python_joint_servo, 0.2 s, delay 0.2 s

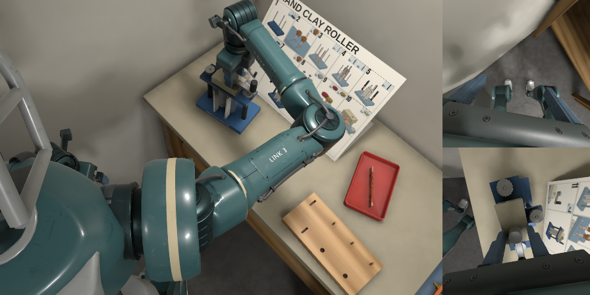R joints 67 58 -65 88 -102 95 -22, 494 -363 182, 0 0 -100, 75 -66 0, 40. L joints -1 9 -41 122 1 -106 30, 295 62 21, 17 -3 -99, -21 -98 -1, 110. Torso joints 412. Base. Camera -110 -255 981, 44 -6 -89, -8 -100 3
right.servo_j([1.174, 1.012, -1.127, 1.544, -1.780, 1.664, -0.375])
right.gripper.move(0.040)
left.servo_j([-0.021, 0.156, -0.724, 2.125, 0.012, -1.858, 0.531])
left.gripper.move(0.110)
torso.move(0.412)
base.move(0.000, 0.000, 0.000)

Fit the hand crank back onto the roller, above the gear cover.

right.servo_j([1.207, 1.014, -1.115, 1.551, -1.766, 1.706, -0.371])
left.servo_j([-0.021, 0.157, -0.724, 2.126, 0.012, -1.858, 0.531])
